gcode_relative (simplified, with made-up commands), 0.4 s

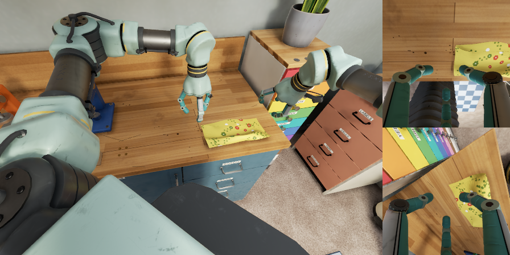R 661 65 946, 30 30 -91, -93 29 -21, 59, tips 0 -38 146, 32 19 147, -32 19 147. L 463 282 946, -7 -7 -99, 96 -26 -5, 59, tips 0 37 147, 32 -19 146, -32 -18 147. Camera 80 57 1374, 55 35 -76, 55 -83 1

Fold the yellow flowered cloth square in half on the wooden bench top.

M2
